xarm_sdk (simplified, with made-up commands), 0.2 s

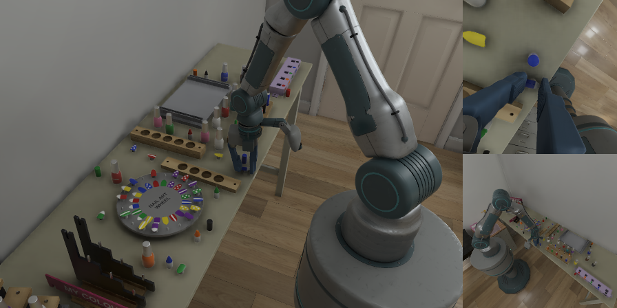R 451 -110 819, -8 -4 -100, -86 -50 9, 25. Base. Camera -62 692 1672, 45 -62 -64, -78 -62 5
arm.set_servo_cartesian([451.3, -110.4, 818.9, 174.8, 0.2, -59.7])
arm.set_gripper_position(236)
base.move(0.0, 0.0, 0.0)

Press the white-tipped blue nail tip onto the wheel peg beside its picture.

arm.set_servo_cartesian([461.7, -77.2, 836.7, 175.3, -0.5, -72.2])
arm.set_gripper_position(0)
